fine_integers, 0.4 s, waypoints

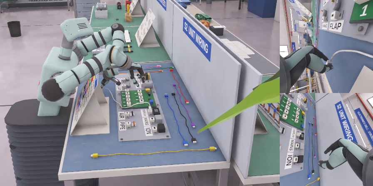R 485 -346 1073, 32 -13 -94, 68 72 14, 17, tips 13 19 104, 12 60 105, 6 36 62. L 283 156 841, -56 8 -83, -13 -99 0, 2, tips 13 -29 105, 14 -50 106, 6 -37 56. Base. Camera 373 -1736 1660, 7 91 -42, 100 -9 -2
48535,-34575,107331,10592,25760,41,1688,1257,1855,10414,1234,5963,10534,554,3645,6186,28293,15634,84069,-29587,1959,9067,196,1304,-2864,10452,1364,-4982,10554,565,-3656,5581,0,0,0

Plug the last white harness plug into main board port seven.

48557,-34574,107317,10589,25753,40,1677,1259,1861,10415,1222,5930,10533,466,3643,6168,28729,15650,81509,-29584,1955,9070,0,1383,-3314,10333,1418,-4542,10424,563,-3658,5597,21,23,-6
